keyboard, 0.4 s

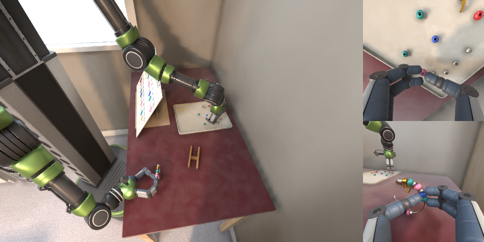R -78 668 250, 96 -1 28, 28 -16 -95, 5, tips 0 -12 129, 12 11 130, -12 11 130. L 197 701 588, -2 100 -2, 74 3 67, 2, tips 0 10 129, 12 -12 131, -12 -7 130. Base. Camera 732, 2 77 64, 100 -2 0

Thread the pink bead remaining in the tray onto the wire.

R> x5 L> x2
